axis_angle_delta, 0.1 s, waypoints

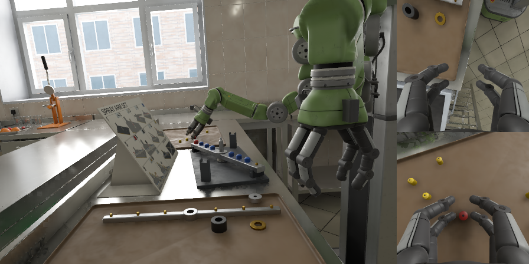R 619 -372 31, 57 -20 -80, -33 -94 0, 26, tips 18 -21 147, 18 21 147, -18 22 147, -18 -23 147. L 345 611 149, 0 0 -100, -98 -18 0, 55, tips 19 36 146, 18 -35 146, -18 -36 146, -18 35 146. Base. Camera 537 1016 327, 3 -98 -20, -100 -2 -7

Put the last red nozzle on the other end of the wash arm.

right position: 0.0 0.0 -0.2; rotation: -0.14 -0.17 -0.98 0.4; gripper: 1.7; thumb: 0.0 0.5 0.0; index: 0.0 -0.6 0.0; middle: 0.0 -0.5 0.0; ring: 0.0 0.6 0.0
left position: 0.0 -0.1 -0.1; gripper: 5.5; thumb: 0.0 -0.1 0.0; index: 0.0 0.0 0.0; middle: 0.0 0.0 0.0; ring: 0.0 0.0 0.0
base: 0.0 0.0 0.0
